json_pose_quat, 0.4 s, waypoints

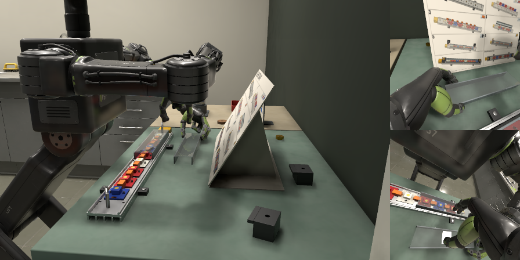R 279 93 124, 1 0 -100, -94 34 -1, 71, tips 15 4 124, 24 90 126, 7 90 125, -10 40 66, -21 39 59. L 310 238 26, -5 -65 -76, -100 1 6, 53, tips 14 -13 124, 24 -80 126, 6 -81 125, -11 -43 56, -22 -42 51. Base. Camera 457 -873 368, -12 95 -28, 99 12 0
{"right": {"position": [0.279, 0.093, 0.124], "rotation": [0.001, -0.574, 0.819, -0.003], "gripper": 0.071, "thumb": [0.015, 0.004, 0.124], "index": [0.024, 0.090, 0.126], "middle": [0.007, 0.090, 0.125], "ring": [-0.010, 0.040, 0.066], "little": [-0.021, 0.039, 0.059]}, "left": {"position": [0.310, 0.238, 0.026], "rotation": [0.265, 0.667, -0.659, 0.225], "gripper": 0.053, "thumb": [0.014, -0.013, 0.124], "index": [0.024, -0.080, 0.126], "middle": [0.006, -0.081, 0.125], "ring": [-0.011, -0.043, 0.056], "little": [-0.022, -0.042, 0.051]}, "base": [0.000, 0.000, 0.000]}

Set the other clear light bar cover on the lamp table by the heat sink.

{"right": {"position": [0.301, 0.125, 0.131], "rotation": [0.000, -0.625, 0.781, -0.003], "thumb": [0.015, 0.003, 0.124], "index": [0.024, 0.090, 0.125], "middle": [0.007, 0.091, 0.125]}, "left": {"position": [0.311, 0.238, 0.025], "rotation": [0.265, 0.667, -0.659, 0.224], "gripper": 0.058, "thumb": [0.015, -0.010, 0.124], "index": [0.024, -0.084, 0.125], "middle": [0.006, -0.084, 0.126], "little": [-0.021, -0.040, 0.052]}}
